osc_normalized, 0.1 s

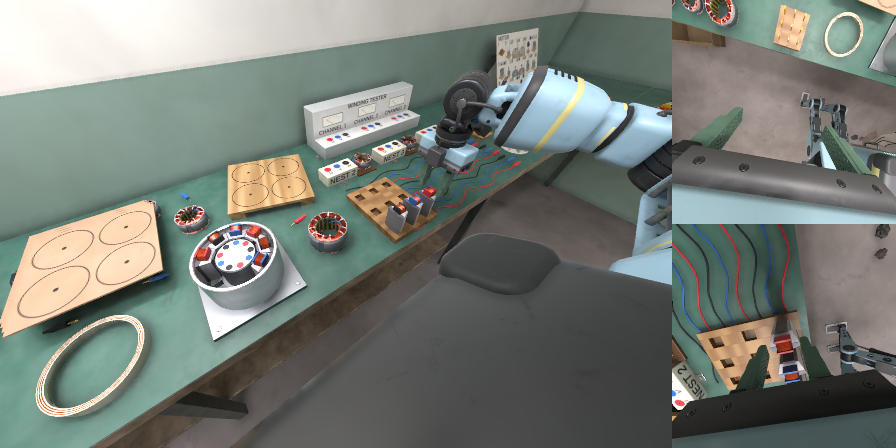R 414 -507 107, 0 0 -100, -100 2 0, 44. L 279 432 434, 0 0 -100, 0 -100 0, 110. Base. Head -36 48. Camera 193 -46 464, 54 -39 -74, -59 -81 0

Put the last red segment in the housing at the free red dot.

[-0.001, 0.000, -0.022, -0.001, 0.001, -0.014, 0.93, 0.000, 0.000, 0.000, 0.000, 0.000, 0.000, -1.00, 0.000, 0.000, 0.000, 0.000, 0.000]
